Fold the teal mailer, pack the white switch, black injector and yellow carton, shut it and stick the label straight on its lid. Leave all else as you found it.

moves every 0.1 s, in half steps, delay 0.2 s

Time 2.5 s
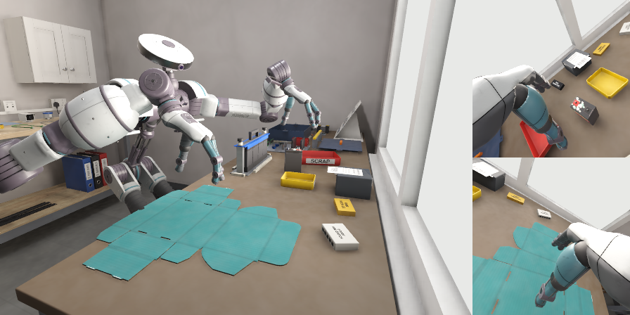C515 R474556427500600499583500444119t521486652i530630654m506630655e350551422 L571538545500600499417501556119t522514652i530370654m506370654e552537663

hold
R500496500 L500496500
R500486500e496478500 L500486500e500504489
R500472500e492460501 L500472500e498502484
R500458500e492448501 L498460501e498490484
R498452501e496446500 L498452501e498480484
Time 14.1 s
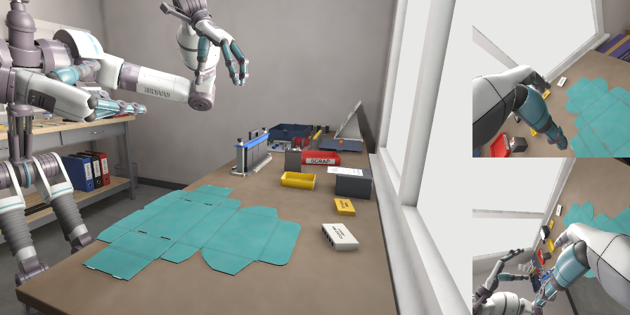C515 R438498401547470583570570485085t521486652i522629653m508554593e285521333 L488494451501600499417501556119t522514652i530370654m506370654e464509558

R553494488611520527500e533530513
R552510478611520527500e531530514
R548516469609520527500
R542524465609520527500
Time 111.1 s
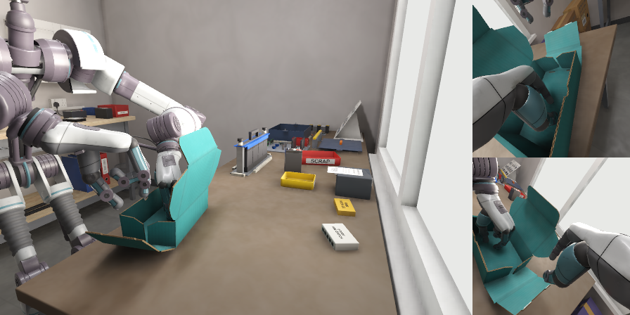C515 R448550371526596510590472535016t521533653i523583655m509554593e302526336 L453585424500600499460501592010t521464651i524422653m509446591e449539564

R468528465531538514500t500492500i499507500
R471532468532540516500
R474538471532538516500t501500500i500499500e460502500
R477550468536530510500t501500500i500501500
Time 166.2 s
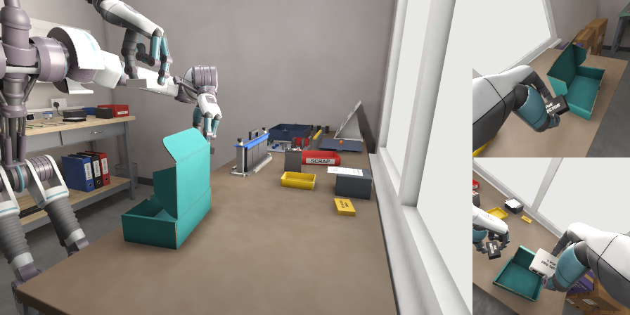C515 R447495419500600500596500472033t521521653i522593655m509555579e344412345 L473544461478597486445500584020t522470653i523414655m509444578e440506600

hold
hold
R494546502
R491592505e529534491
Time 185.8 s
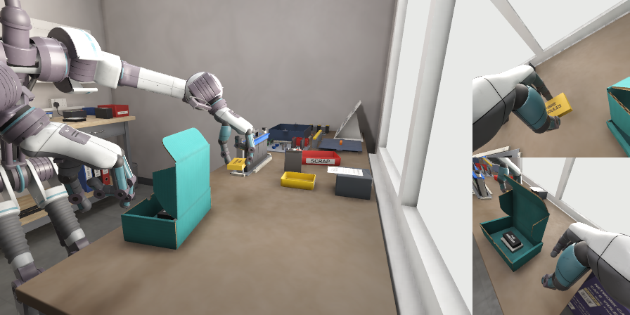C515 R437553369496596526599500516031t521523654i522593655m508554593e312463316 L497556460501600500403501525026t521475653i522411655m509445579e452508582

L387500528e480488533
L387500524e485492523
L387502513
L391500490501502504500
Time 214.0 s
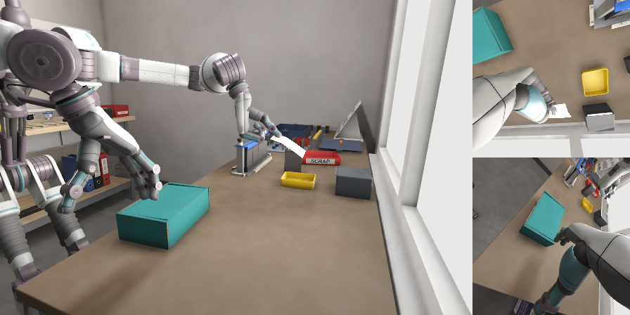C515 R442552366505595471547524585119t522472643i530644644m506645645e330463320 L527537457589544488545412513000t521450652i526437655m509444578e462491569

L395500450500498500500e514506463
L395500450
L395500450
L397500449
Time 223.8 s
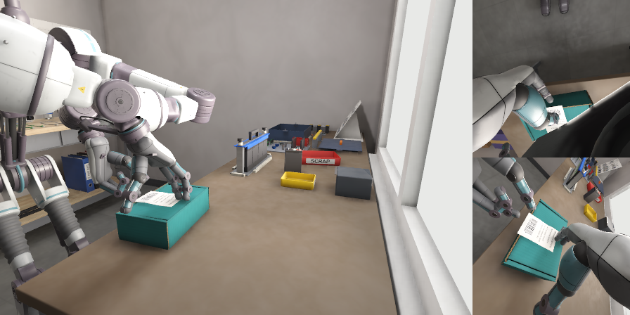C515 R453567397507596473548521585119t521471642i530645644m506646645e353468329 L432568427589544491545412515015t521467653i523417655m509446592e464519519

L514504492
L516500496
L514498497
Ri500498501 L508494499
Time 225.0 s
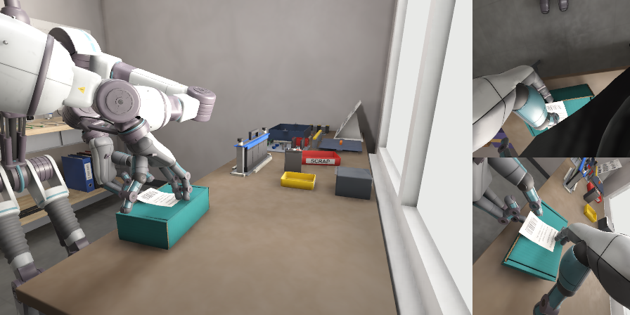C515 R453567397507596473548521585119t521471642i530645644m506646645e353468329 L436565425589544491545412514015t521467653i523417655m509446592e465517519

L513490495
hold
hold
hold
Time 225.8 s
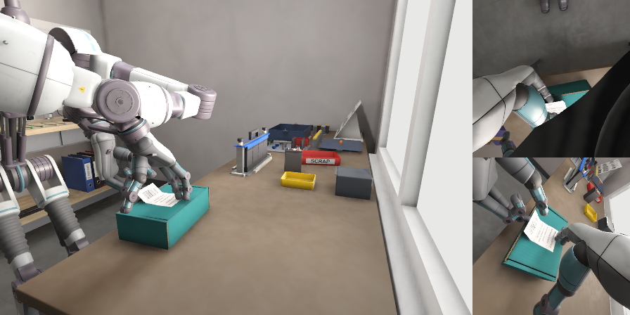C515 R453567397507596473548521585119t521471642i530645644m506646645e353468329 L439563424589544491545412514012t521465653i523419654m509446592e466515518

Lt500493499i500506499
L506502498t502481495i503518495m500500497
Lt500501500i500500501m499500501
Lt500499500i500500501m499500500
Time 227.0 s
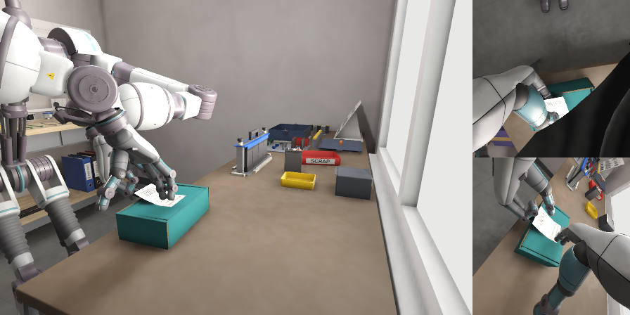C515 R444562386505595470548524584119t521471642i530644644m506646645e344464324 L440564422589545491546412514014t521465653i523415655m508446593e466515518

R495536493e502516499 L509502496512500538500i500501499
R500522500 L509498496512500536500
R500510500 L509498496512500536500
L509500496513500536500
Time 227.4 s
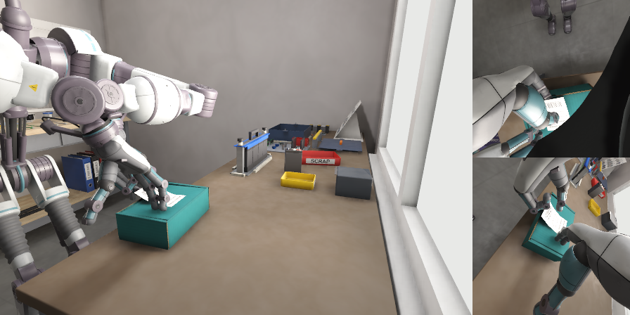C515 R441567383505595470548524585119t521471642i530645644m506646645e339467322 L441564422575566495566425507012t521465653i523419655m508446593e466513520

L509500496513500534500
L507502497508500522500
Ri502500501
Rm500500499
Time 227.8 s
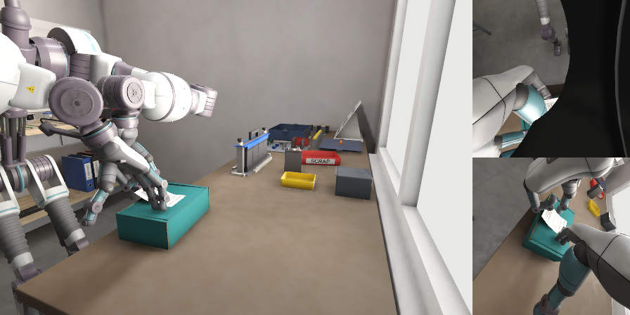C515 R441567383506596471548522585119t521471642i529645643m506646645e338467322 L441565421556583502583444501013t521466653i523419654m508446593e466514521

hold
L500500500499500498500
Ri502500500 L498502501495500487500
L494502502489500472500
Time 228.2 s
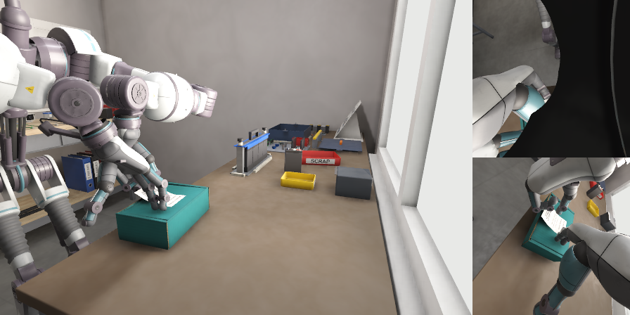C515 R441567383506596472548522585119t521471642i529645644m506646644e338467322 L441565421556583502583444501013t521466653i523419654m508446593e466514521

Ri501501499 L489502504487500464500
Ri501501499 L489500504488500464500
L491502504488500464500
L493502503488500464500
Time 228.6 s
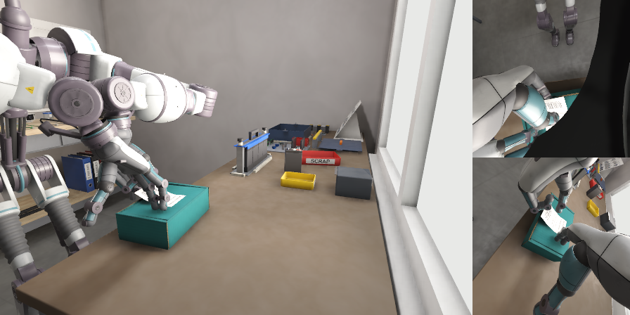C515 R441567383506596472548522585119t521471642i530645644m506646644e338467322 L441565422571571497571430505013t521466653i523419654m508446593e466513521

L493502503487500464500
L493502503487500466500
L494502502492500479500
hold
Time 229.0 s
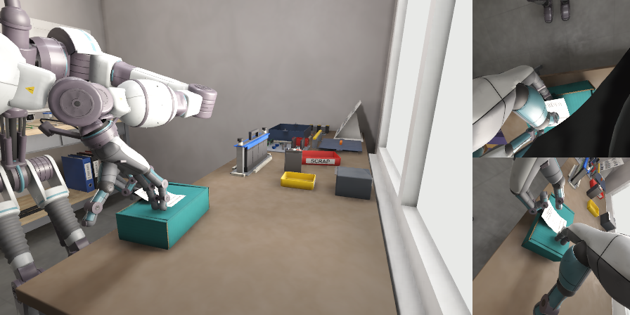C515 R441567383506596472548522585119t521471642i530645643m506646644e338467322 L440564422586550492551415513013t521466653i523419654m508446593e466514519

hold
Lt500498500
Ri502500501 Lt500495500i500504501
Lt500495500
Lt500495500i501505500
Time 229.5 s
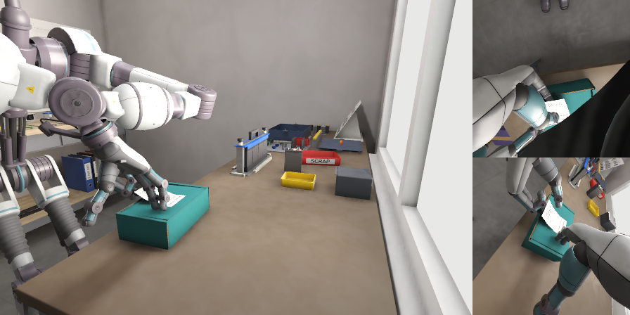C515 R441567383506596472548522585119t521471642i530645643m506646644e338467322 L439564422589545491545412515012t522465653i523419655m508446593e466515518

Lt500495500i501506500
Lt500495500i501507500
Lt500495500i501506500
Lt500495500i501507500
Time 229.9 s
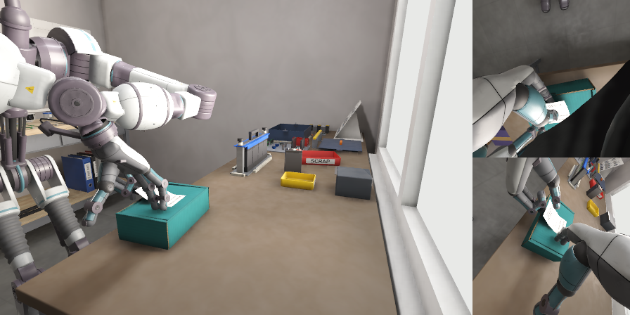C515 R441567383506596472549522585119t521471642i530645644m506646644e338467322 L439564422589545491546412514002t522458653i524425655m508446593e466515518

Lt500495500i501507500
Ri502501499 Lt499495500
Lt499499500
Lt501487495i502515495m500500498
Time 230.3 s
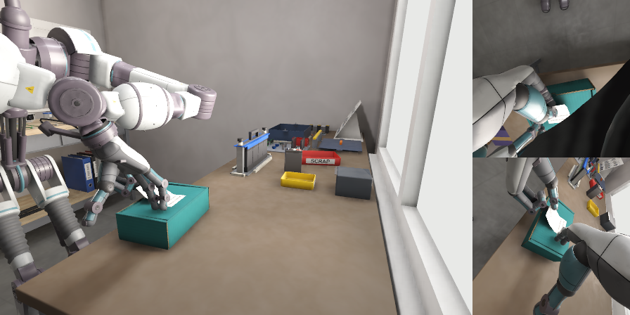C515 R441567383506596472549522585119t521471642i530645644m506646644e338467322 L439564422589545491546412514000t522453654i525432656m508446593e466515518

Lt503476490i504525489m500501496
Lt504469486i506530485
Lt504468485i506531484m500500496
Lt505468485i506533483m500500496
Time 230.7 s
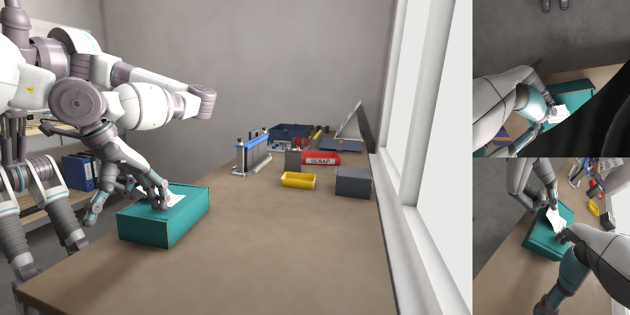C515 R441567383506596472549522585119t521471642i530646643m506646644e338467322 L439564422589545491546412514000t521451653i526436655m508446590e466515518

L498498501m500500496
Ri501500501 L499488498t505472487i506530485m500500496
L503478497t504475489i505527487m501500496e507482495
Ri500499501 L506472498t505472487i506530485m501500496
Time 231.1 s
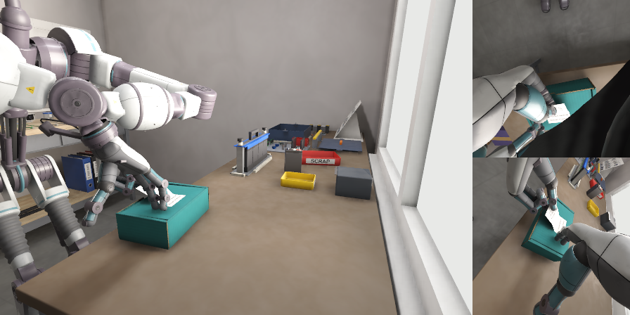C515 R441567383506596472548522585119t521471642i531646643m506646644e338467322 L440564422589545491546412515000t521450652i525437655m508446586e466515518

Ri498498501 L507472497t505469485i506533483m500500496
L509472496m500499497
Ri497496502 L516476496t505474489i505527487m500499498
Ri497495502 L522482496t504481493i503521491m500499498
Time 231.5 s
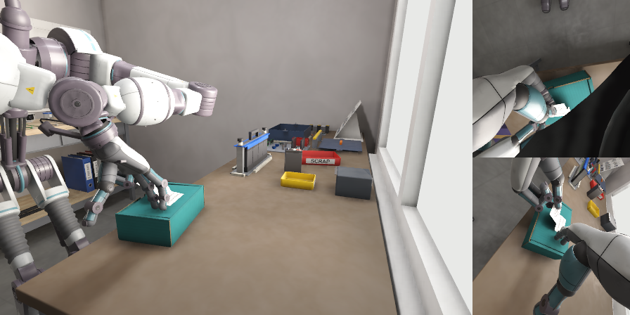C515 R441567383506596472548522585119t521471642i532648643m506646644e338467322 L441558422589545490546412515000t521450652i526437655m509446580e467511517

L524486495t503487495i502515494m500499498
Ri498495502 L516492496m500498499
Ri498495502 Lm500499500
Ri498494502
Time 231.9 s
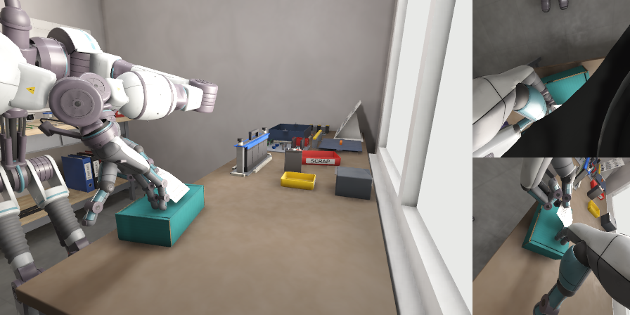C515 R441567383506596472548522585119t522471642i531647643m506646644e338467322 L444555421589545491546412515000t520450652i526436655m509445578e468508519

hold
hold
hold
L501500497
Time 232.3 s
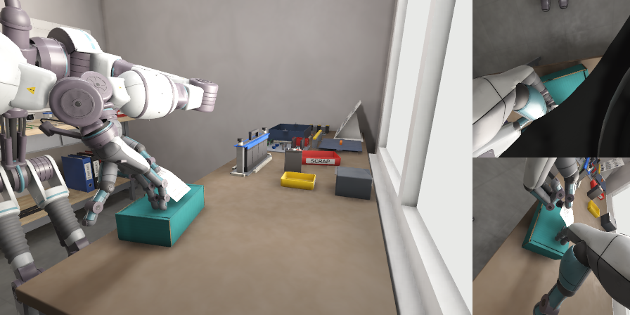C515 R441567383506596472548522585119t522471642i529646643m506646644e339467322 L445554421589545491546412515000t520451652i525437655m509444578e468508519

Ri499494503 Lt505486495
hold
L499502498
hold
Ri500494503
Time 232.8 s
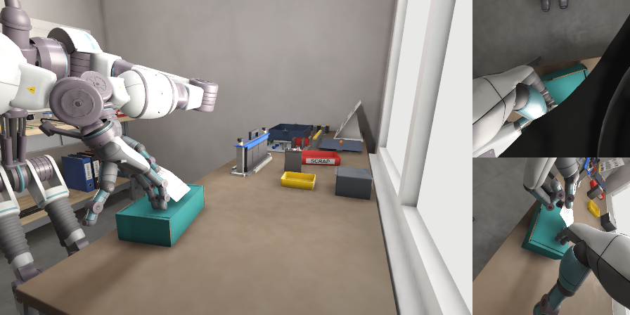C515 R441567383506596472548522585119t521471642i529646643m506646644e339467322 L445554421589545491546412514000t520451652i525437655m509444578e468508518

L496508501496496500500
L488520502488488502500
L484530504486486503500
L490534502
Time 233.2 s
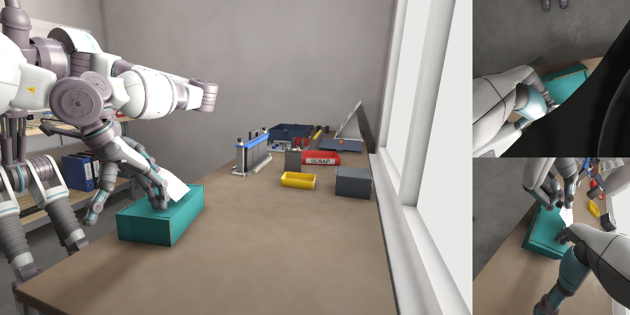C515 R441567383506596472548522585119t521471642i530645644m506646644e338467322 L444555421589544491545413517000t520451652i525437655m509444578e467510519

R508492505496498501500 L496534501498496501500
R523466521496494501500 L500534500
R542456544496490501500i500499500e550474524 L500526500
R554470563496488501500i501504498e571482535 L500514500
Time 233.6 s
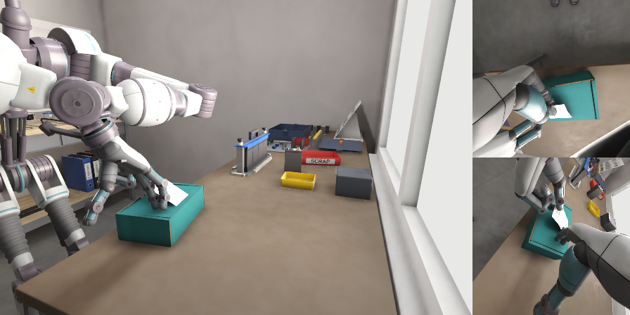C515 R442566384506596472547522585119t521471642i529641646m506646644e340467323 L442562421589545495545414524000t520451652i525437655m509444578e466515520

R553500566498488501500i501505498e577498539
R535522553
R517534528500498500500
R504540509
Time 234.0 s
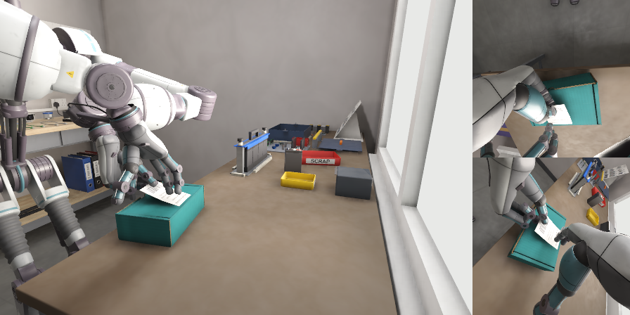C515 R452562395507595471540524589119t521471642i530644644m506646644e354465329 L442564422589545495545414524000t520451652i525437655m509444578e466516520

R501532502
R499522498
R499518498 Lt505482494i503518493
Ri501500500 Lt506478492i504521491
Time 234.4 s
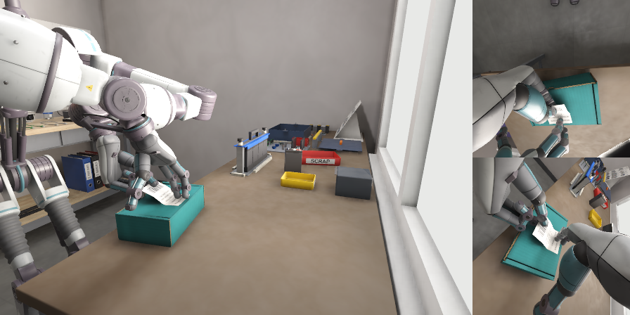C515 R453567398508596472540523589119t521471642i530645644m506646644e355468330 L442565421589545495545414524000t521451652i525437655m509444578e466516520

R500514500 Lt507475490i505525489
Lt507472488i506528486
Lt507469486i506531484
Lt508468485i507532483
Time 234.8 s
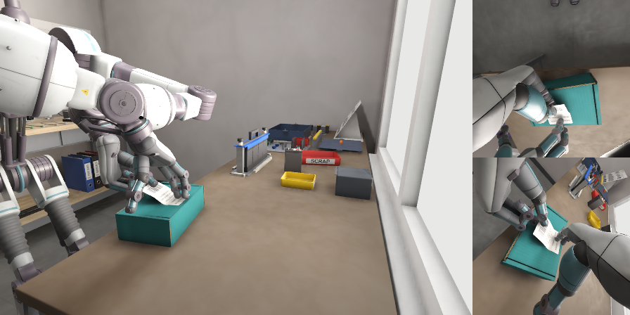C515 R453567398509596474540520590119t522471642i529645644m506646644e354470329 L442565421589545495545414524000t521451653i525437655m509444578e466516520

hold
Ri502501500 Lt504483494i503517493
Lt500501500i501500500
Li500499500
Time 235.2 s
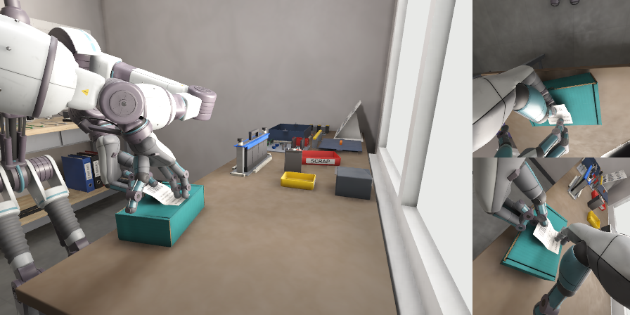C515 R453567398509596474540520590119t522471642i529645644m506646644e354470329 L442565421589545495545414524000t520450652i525437654m509444578e466516520

Lt500501500
Lt500501500i499500500
Li499499500
Lt500505500i499495499m500500501
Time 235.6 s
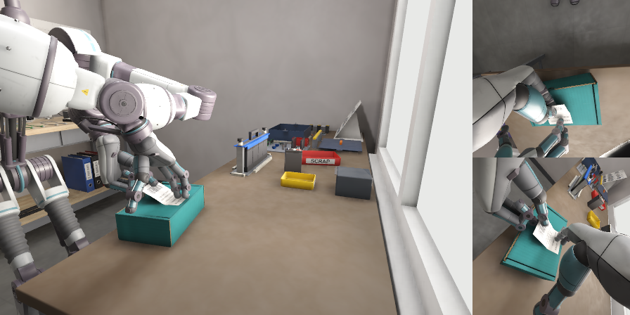C515 R453567398509596474540520590119t521471642i529645644m506646644e354470329 L442565421589545495545414524000t520452653i525435655m509444578e466516520

Lt501510500i498487499m500501506
Ri502501500 Lt501512500i498482498m500501507
Li498483498m500501505
Lt501503500i499488498m500502506
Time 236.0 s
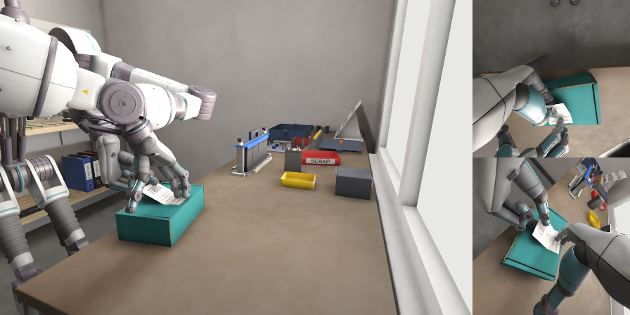C515 R454567398509596474540520590119t522471642i530645644m506646644e354470329 L442565421589545495545414524003t520459653i524426654m509445582e466516520

Ri501501500 Li499491500m500501505
Lm500501505
Li498492502
Li498493502m500500503
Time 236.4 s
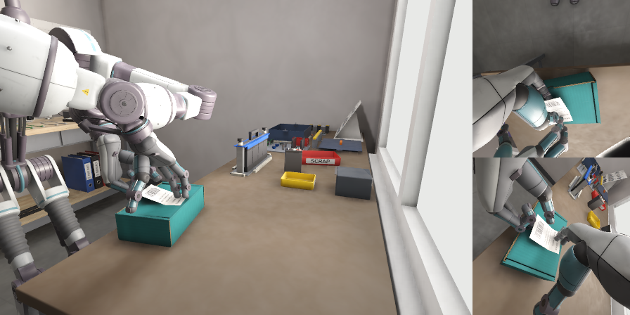C515 R453567398509596474539520590119t522471642i531646644m506646644e354470329 L442564422589545495545414524012t521465653i524419652m509447588e466516520

L497504499i498493503
Li499494503m499499502
Ri501500500 Li499495502
Ri501500500 Li499496501
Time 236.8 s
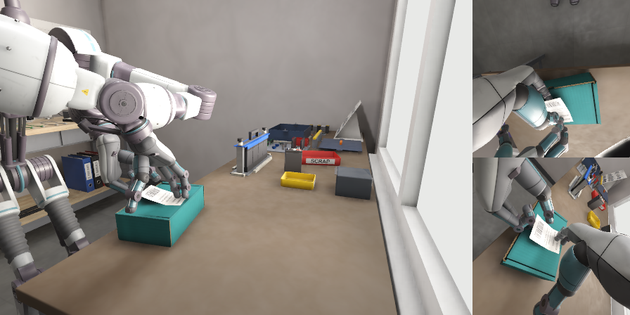C515 R453567398509596474540520590119t522471642i530646644m506646644e354470329 L442564422589545495545414524012t521465653i523417654m509447592e466516520

Ri500499500 Li499497501
Li499498501
hold
Li500499500
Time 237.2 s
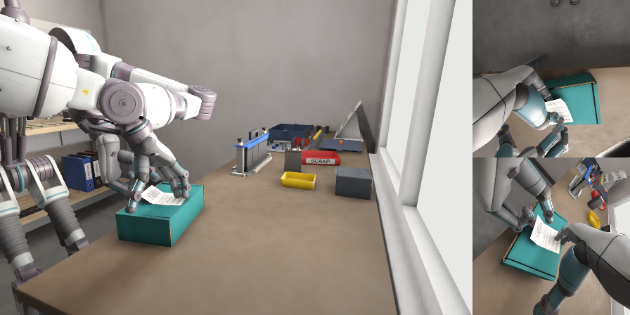C515 R453567398509596474540520590119t521471642i530646643m506646644e354470329 L442564422589545495545414524013t521465653i523416655m508446593e466516520

Li500500499
Ri501499501
L503500501i500500499
L502498506i499500500
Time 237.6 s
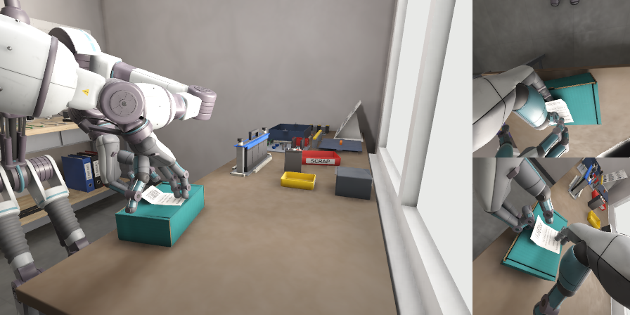C515 R453567398509596474540520590119t522471642i530646643m506646644e354470329 L442564421589545495545414524012t521465653i523417655m508446593e466516520

Ri501498502 L505496509
L506496511i500501500
L507496506i500502500
hold
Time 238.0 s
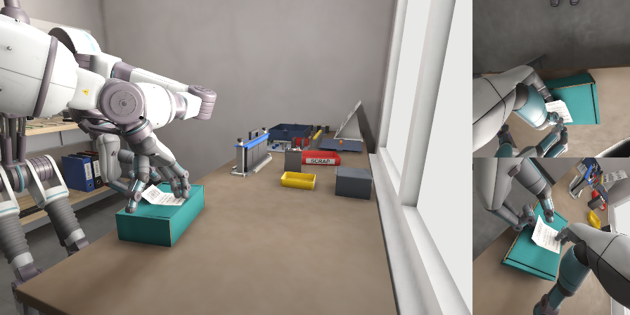C515 R453567398509596474540520590119t522471642i530646643m506646644e354470329 L442563423589545494545414524012t521465653i523418655m508446593e466515521

Ri501498501 L504502500
hold
L503502501
hold
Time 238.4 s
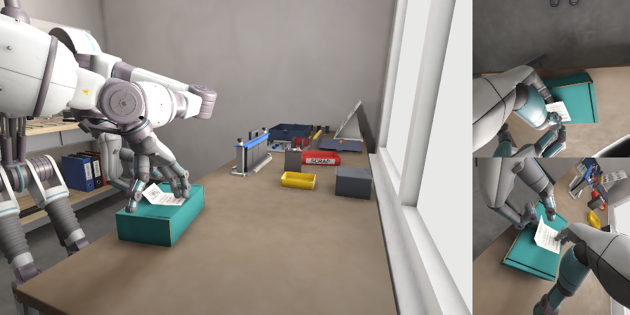C515 R453567398509596474540520590119t522471642i530646644m506646644e354470329 L442563423589545494545414524011t521465653i523419655m508446593e466515522

hold
hold
hold
L505502496503500514500
Ri501497500 L508502493506500528500
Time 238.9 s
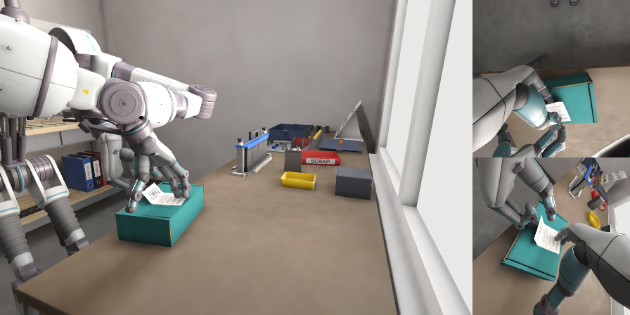C515 R453567398509596474540520590119t521471642i530646644m506646644e354470329 L442563423589545495545414524011t521465653i523419655m508446593e466515522

L511502489508500533500
L511504489508500533500
L508504488508500533500
Ri501497502 L508502488508500531500
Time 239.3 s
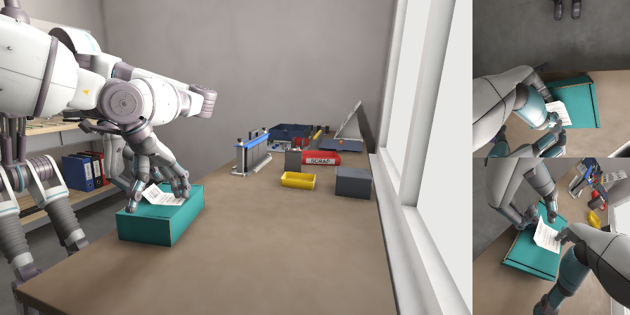C515 R454567398509596474540520590119t521471642i530645643m506646644e355470329 L443564422580560497560422520011t521465653i523419655m508446593e466514524

L506502493504500522500
hold
Ri501497503
Li500503500
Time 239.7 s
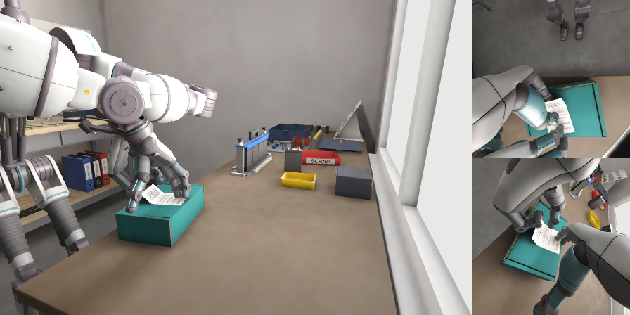C515 R453567398509596474540521589119t522471642i530646642m506646644e355470329 L444565421568573500572433517011t521465653i523419655m508446593e466515524

Lt500497501i501506500
Ri501497502 Li501506500
Lt500496500i501506500
Lt500494500i501506500
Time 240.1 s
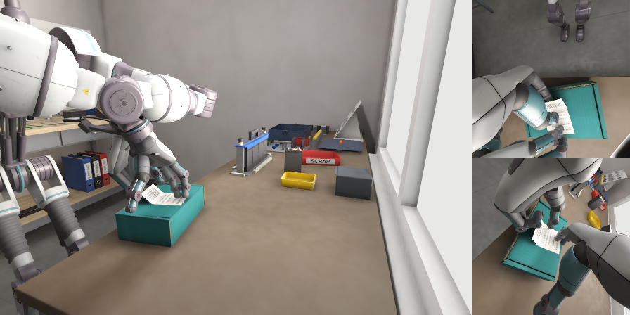C515 R453567398509596474540520590119t522471642i530646644m506646644e354470329 L444565421567574500573434517008t522463653i524423655m508446593e466515524

Li501506500
Ri501497501 Lt500495500i501506500
Lt500495500i501506500
Lt500495500i500504500
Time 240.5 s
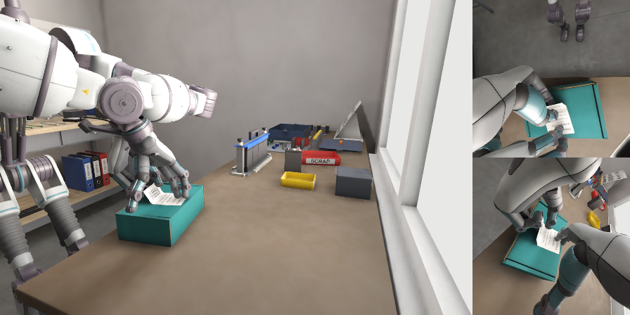C515 R453567398509596474540520590119t522471642i530645644m506646644e354470329 L444565421567574500573434517000t522458654i525430655m508446593e466515524

Lt500495500
Lt500494498i501508498
Lt502482493i504520492m501500497
Lt504470487i506531485m501501496
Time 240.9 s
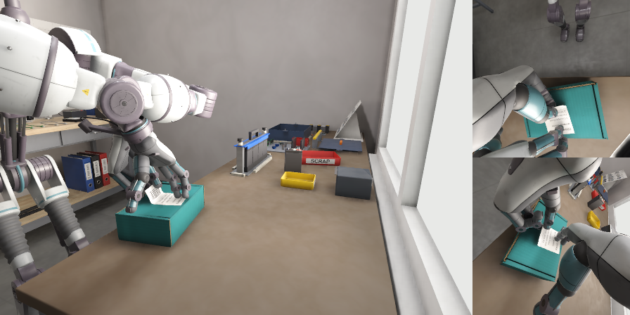C515 R453567398509596474540520590119t521471642i530645644m506646644e354470329 L444565421567574500573434517000t522454654i525434655m508446593e466515524

Lt504468485i504534482m500500496
L504500499t504468485m500500496
Lt507468485i505533483m500500496
Lm500500496
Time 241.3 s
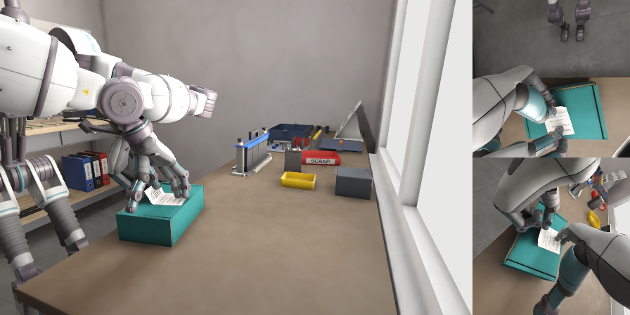C515 R454567398509596474540520589119t521471642i529645644m506646644e354470329 L444565421567574500573434517000t519451652i526437655m509446589e466515525

Lm500500496
hold
R498510494 Lm500500496
R488488481i503497502
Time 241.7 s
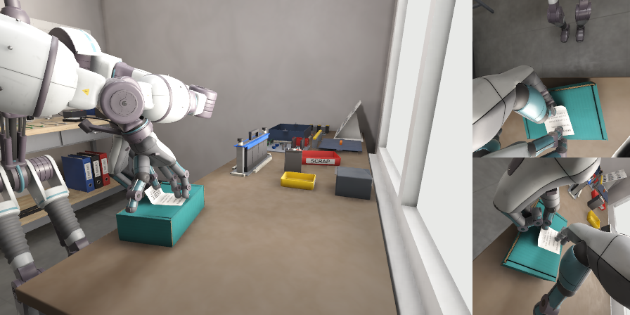C515 R454567398509596474540520589119t522471642i529645644m506646644e354470329 L444565421567574500573434517000t519451652i526437655m509446584e466515524

R476466464i503496502e472468487
R465464447494498502500i501498501e454468479 Lt508469485i506532483m500499498e504490499
R457484442i499502499e445486474
R462510450
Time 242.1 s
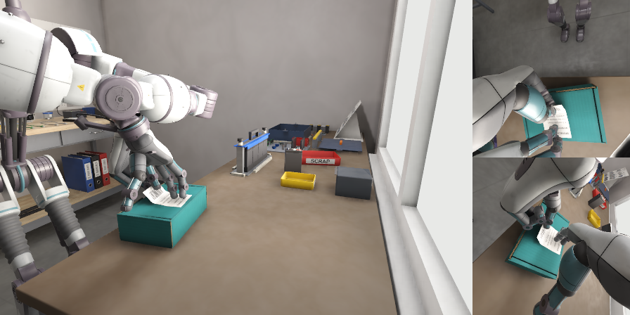C515 R451563393508596472540523589119t521471642i532642645m506646644e349466326 L444565420567574500573434518000t519449652i526438655m509446580e466514524

R476526466i499502499
R492534484i499501499 Lt510470486m500499500
R499536496
R501524502
